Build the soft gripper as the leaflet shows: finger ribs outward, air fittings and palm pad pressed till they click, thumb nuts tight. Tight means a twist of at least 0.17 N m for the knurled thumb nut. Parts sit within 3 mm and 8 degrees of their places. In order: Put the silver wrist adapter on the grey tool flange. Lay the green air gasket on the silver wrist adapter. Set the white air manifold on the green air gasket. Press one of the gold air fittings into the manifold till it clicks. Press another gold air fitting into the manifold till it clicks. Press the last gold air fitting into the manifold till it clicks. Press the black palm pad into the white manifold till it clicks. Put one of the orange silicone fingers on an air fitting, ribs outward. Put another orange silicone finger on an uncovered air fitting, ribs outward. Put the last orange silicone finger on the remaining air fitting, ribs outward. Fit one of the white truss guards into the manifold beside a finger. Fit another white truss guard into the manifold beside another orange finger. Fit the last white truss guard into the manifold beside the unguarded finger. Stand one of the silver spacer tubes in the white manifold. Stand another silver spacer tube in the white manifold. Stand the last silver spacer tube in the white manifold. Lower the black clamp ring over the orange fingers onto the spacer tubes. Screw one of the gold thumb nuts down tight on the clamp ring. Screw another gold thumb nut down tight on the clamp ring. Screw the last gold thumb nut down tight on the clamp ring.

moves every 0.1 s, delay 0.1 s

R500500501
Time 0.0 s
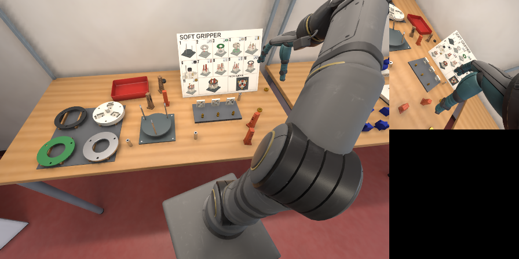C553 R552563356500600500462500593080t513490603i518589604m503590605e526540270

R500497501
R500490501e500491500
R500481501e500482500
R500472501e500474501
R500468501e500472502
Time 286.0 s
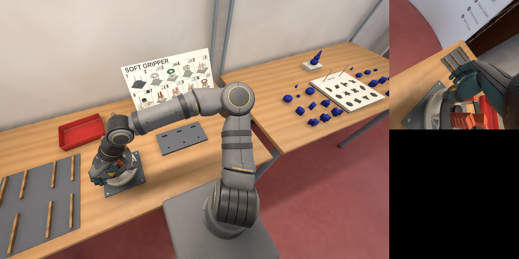C553 R428627298500600501412500453027t513518605i520558605m505558605e525573332

R494500525
R490501528
R480501516t499499500m499491498e481507505
R471501500m499490498
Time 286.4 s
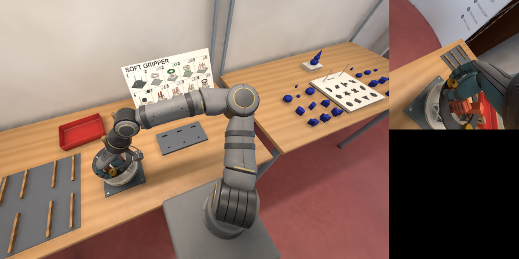C553 R428627306500600500412500453031t513520605i523566606m505563606e526576334

R479500486i497491499m500496499
R496499479m500501500
R507499476i499499500
R511499474t504504500i500501500m500502501
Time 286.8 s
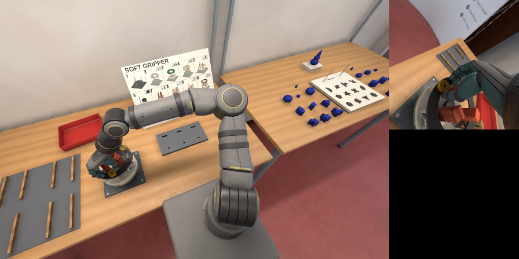C553 R422627303500600501412501453028t509517605i520558605m505556605e521575333

R521499485t507507500
R531500502t508512499
R523500517
R506500522t500502500
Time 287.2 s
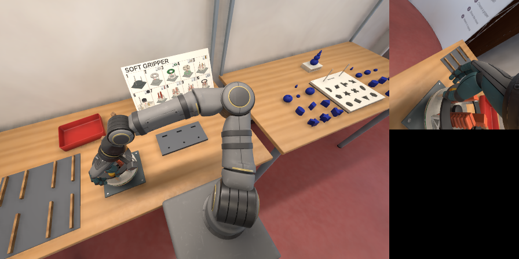C553 R428627298500600501412500453026t513519605i520558605m505559605e526573332

R494500525t499499500m500498499e497513507
R490501528m499493498
R480501516m498490497
R470501499t499499500m499490497
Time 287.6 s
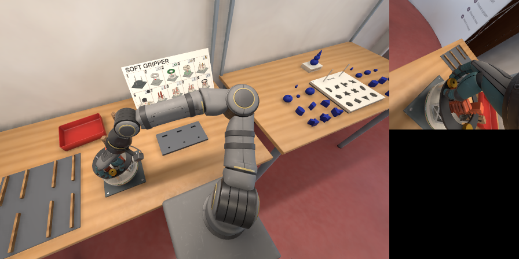C553 R428627306500600500412500453031t513521604i522566606m506563606e527577334

R479500486i498490499m500496499
R495500479i499496500m500501501
R508499476i500499500
R511499474t504503500m500502501
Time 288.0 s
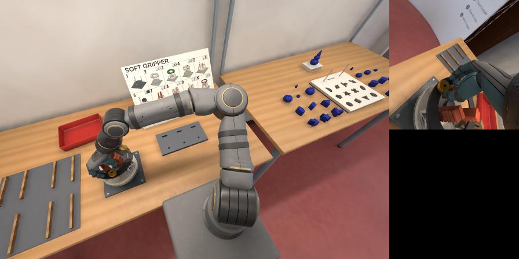C553 R422627303500600501412501453027t509517604i520558605m505556604e521575333

R521499485t508506500
R531500501t510511500i500501500e532505500
R523500516t505509499
R506500522t500502500
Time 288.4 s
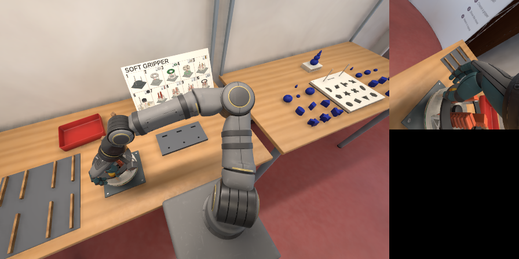C553 R429627299500600501412500453025t514520604i520558605m505558605e528574332

R494500525t498499500
R490500528
R480501516m498491498
R470501500i499494499m499490497
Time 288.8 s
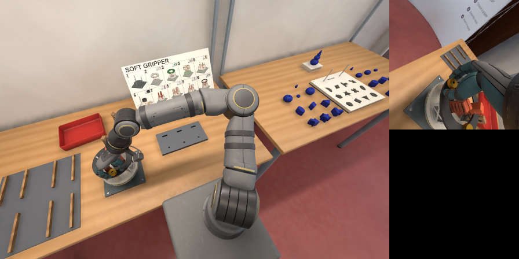C553 R428627305500600500412500453031t513521604i521564606m506565607e528576334

R478501486i498490499m500496499
R495499479i499496500m501500500
R508499476i500499500m500502501e503492496
R511499474i500501500
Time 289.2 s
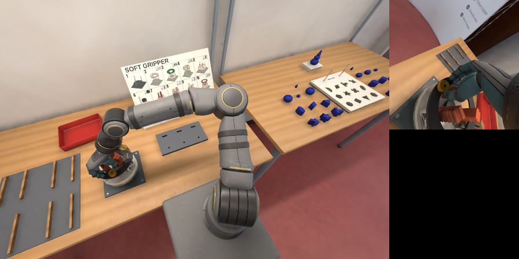C553 R422627303500600501412501453027t509517604i520557605m505557605e520575333

R522499485t508506500
R531499501t510512500
R523500516
R506500522t501502500
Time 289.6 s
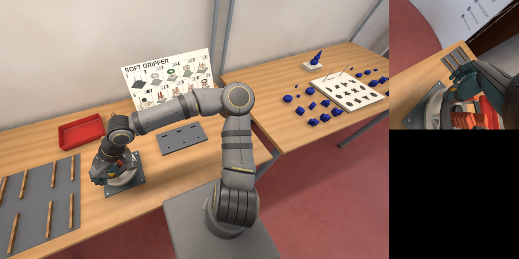C553 R428627298500600501412500453027t513519605i520558605m505558605e525573332

R494500525t498499500
R490501528
R480501516m499491498
R470501500m500490497e468501501
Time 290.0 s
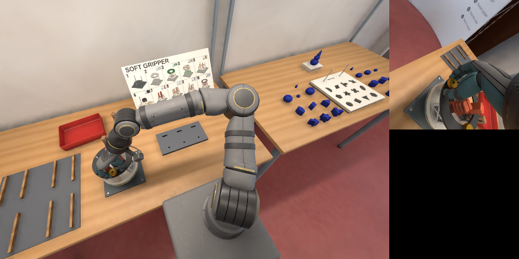C553 R428627305500600500412500453031t513521605i521564606m506565607e528576334

R479500486i498491499m500496499
R496500479m500501500
R508499476i500499500
R511499474t504503500
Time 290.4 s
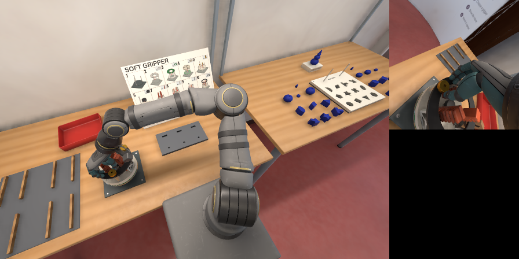C553 R422627303500600501412501453027t509517605i519558605m505557605e521575333

R521499485t508506500
R530500502t510511499i500501500
R522500517
R506500522t501502499
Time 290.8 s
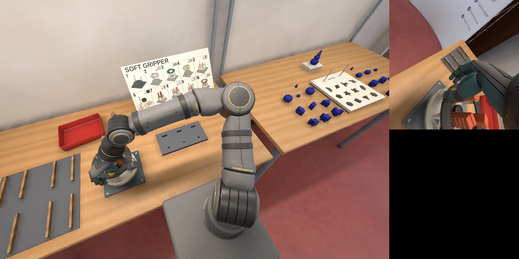C553 R428627298500600501412500453026t513519605i520558605m505559605e526573332

R494500525t498499500m500498500
R491501527m499493499e494512507
R480501515m499490498
R470501499i499493500m499490498
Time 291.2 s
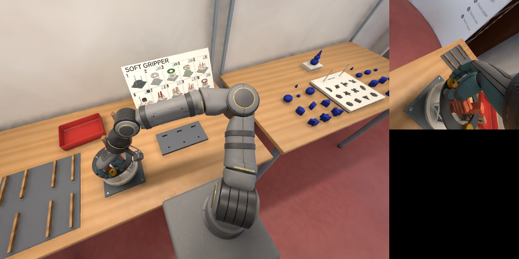C553 R428627305500600500412500453031t513521604i521564606m506565607e528576334

R478500486i498490499m499496499
R496500481i500496499m500501500
R508499486i500499500
Ri500501500
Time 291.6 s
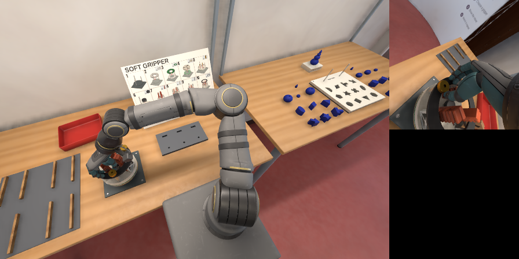C553 R422627303500600501412501453027t509517604i520557605m505556605e521575333

Rt507505500
Rt508507500i500501500
Rt508508500
Rt508510499
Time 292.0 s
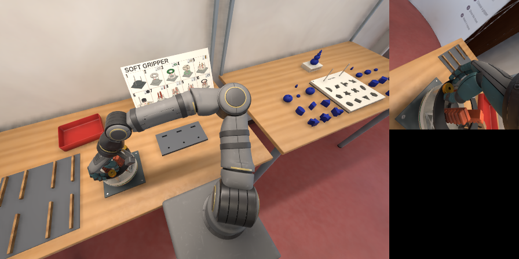C553 R424627301500600501412500453031t509514605i520558605m505558605e522574332

R500500498t507511499
R500500497t506513499
R499500488t505514498
R502500482t503514498
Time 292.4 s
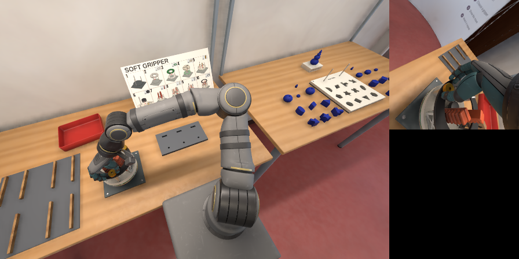C553 R424627301500600501412500453031t514515605i520558605m505558605e522574332

R516499490t501514498
R529499506t499511498e532506501
R523499518t496498500
R506500521t496493501
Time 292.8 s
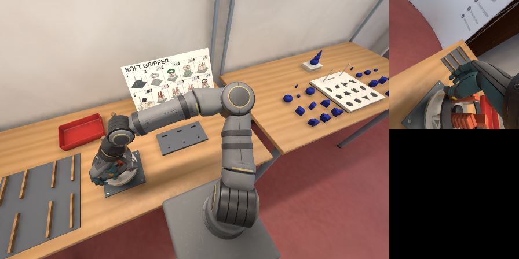C553 R428627298500600501412500453018t517528603i520558605m505558605e526573332

R494500525t496492501
R490501528
R480501516m498491498
R470501499m499490498
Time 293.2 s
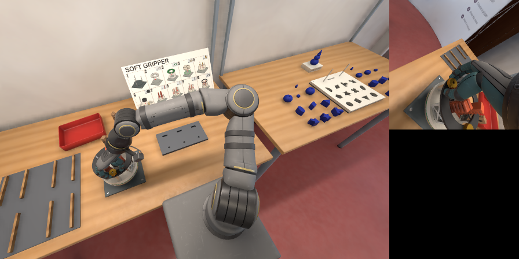C553 R428627305500600500412500453031t513521604i521564606m506565606e528576334

R479500486i498490499m499496499
R496499479i499496499m500500501
R508499476i500499500m500502501e503492496
R511500474t504503500i500501500
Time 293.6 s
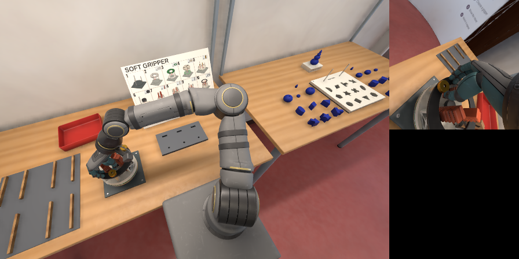C553 R422627303500600501412501453027t509517604i520557605m505557605e521575333

R521500485t508506500
R531500502t510511500
R522500516
R505499522t500502500
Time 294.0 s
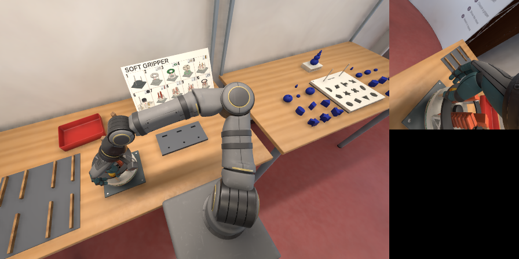C553 R429627299500600501412500453025t514520605i520558605m505558605e528574332

R494500525t498499500
R490500528m499494498
R481500516m499491498
R470500499m499490497e467500501
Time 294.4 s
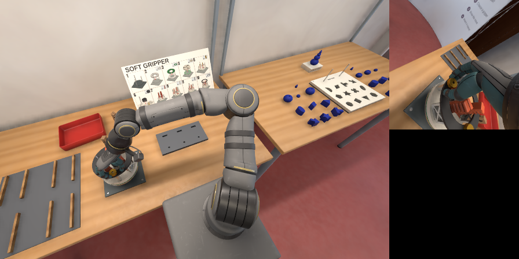C553 R428627305500600500412500453031t513521605i521564606m506565607e528576334

R479501486i498490499m500496499
R495500479i499496500m500501500
R508500476i500499500
R511500474i500501500m500502501
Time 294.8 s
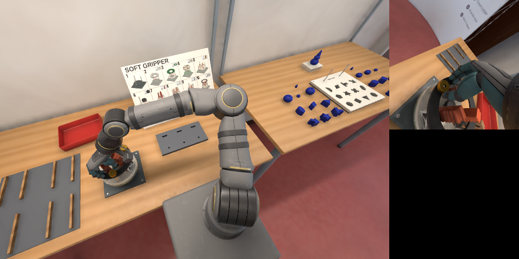C553 R422628303500600501412501453027t509517605i520557605m505556604e521575333

R521500485t508506500
R531500502t509512499
R523500516t505509499
R506499522t500502500
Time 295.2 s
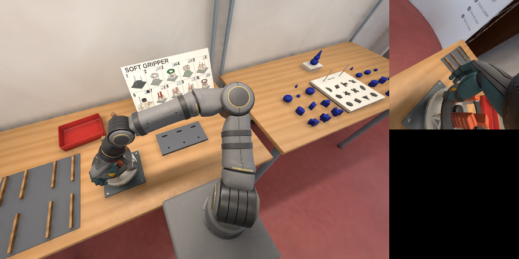C553 R428628298500600501412500453027t513519605i520558605m505559605e525573332

R494500525t499499500
R490500528t498498500m499494498e494512507
R480500516m498491498
R469500501500501500500m499489497
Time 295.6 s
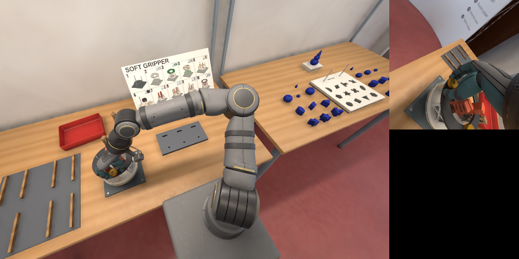C553 R429627305500600500412500453031t513521604i521563606m506566607e528576334

R478501487i498491499m500495499
R495500479m501500500
R508500476i500499500m500502501
R511499474t504504500i500501500
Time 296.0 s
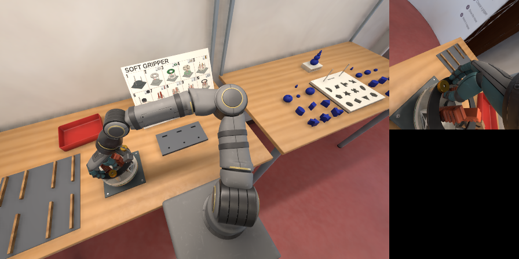C553 R422628303500600500412500453028t509517604i520558605m505557605e521576333

R522500485t509506500
R531499501t512511500e532504500
R523500516t507510500e526510503
R505499522t501502500
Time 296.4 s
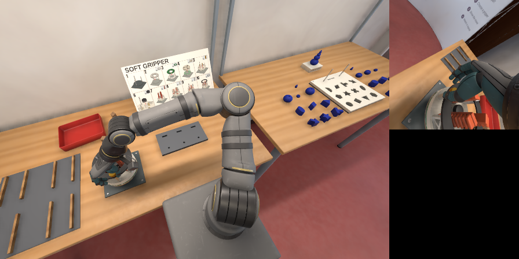C553 R428628298500600500412500453027t513519604i520559605m505558605e526573332

R494500525t498499500
R490500528m499494498
R480500516m498491498
R470500500i498495499m499489497
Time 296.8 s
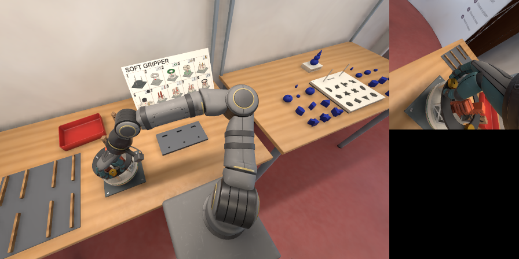C553 R428628306500600500412500453032t513521604i522566606m506564606e527577335

R478500487i498491499m500495499
R495500479m501500500
R507500476i500499500m500502501e502492496
R511499474
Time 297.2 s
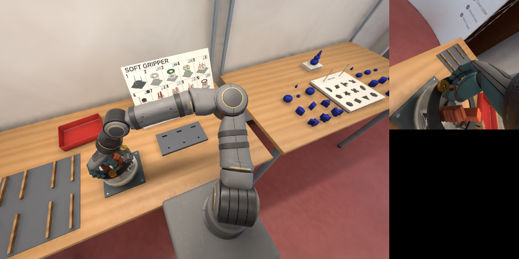C553 R422628303500600500412500453028t509516604i520558605m505556605e521575333

R521499485t508507500
R531499501t511511500i500501500m500501500
R523500515t507511499
R505500520t501502500
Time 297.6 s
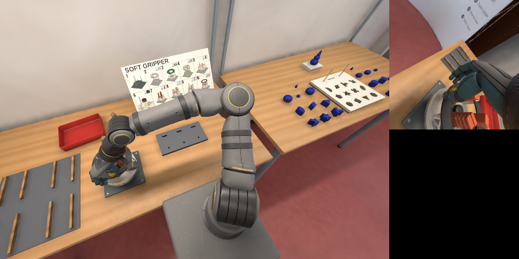C553 R428628298500600500412500453026t513519605i520558605m505558605e525573332

R489500513t498499500
R484501508500497499500m499494499
R489501503500483499500m498492498
R494500500500465500500e472538516
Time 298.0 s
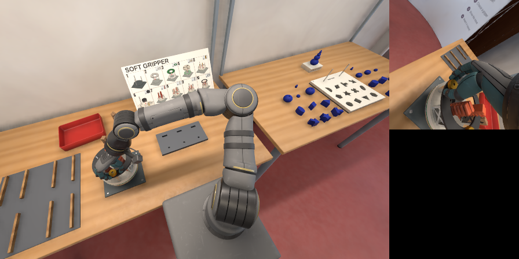C553 R427628303500600500412500452026t513521604i520559605m506561606e524577334

R498500500500451500500m500498499e465546516
R500500500500444500500m500501500
R501500500500441500500
R501500500500441500500
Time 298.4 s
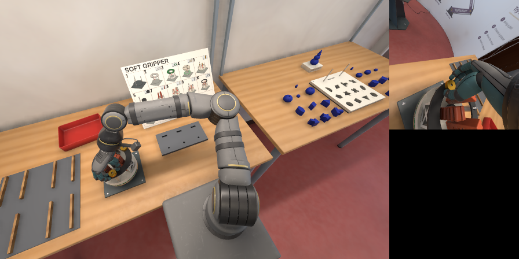C553 R426628303500600500441500419025t513520604i520559605m505557604e516587338

R501500500500441500500e445516489
R501499500500444500500
R501499500500459500500
R501499500500477500500
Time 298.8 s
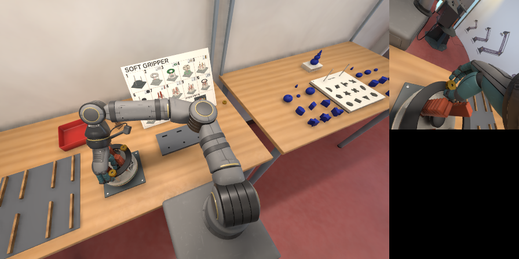C553 R426628303500600500502500400025t513520604i520559605m505558605e500593335

R501499500
hold
hold
hold
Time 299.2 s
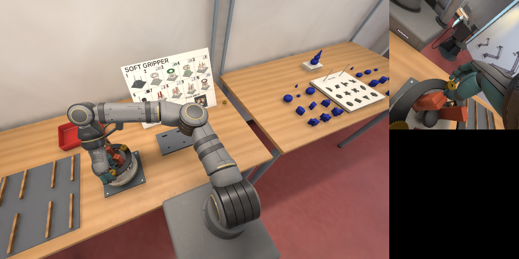C553 R426628303500600500522500402025t513520604i520559605m505558605e494594333

R500499501500500500500t500505500i500495500m500496500
Rt500510500i500490500m501490500
Rt500505499i500499500m500499500
Rt501516494i499496498m500495497
